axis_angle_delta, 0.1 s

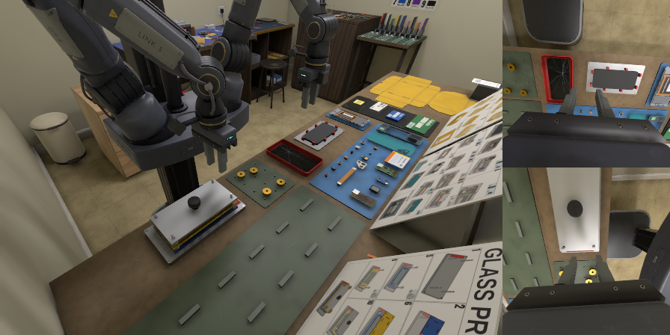R 354 -105 135, 0 0 -100, -100 -7 0, 35. L 349 301 172, 0 0 -100, 1 100 0, 35. Base. Camera 755 -377 533, -54 54 -65, 70 72 1

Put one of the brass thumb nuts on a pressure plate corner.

right position: -1.3 6.0 -0.4; rotation: 0.14 -0.19 0.97 2.0
left position: 0.0 0.0 0.0
base: 0.0 0.0 0.0
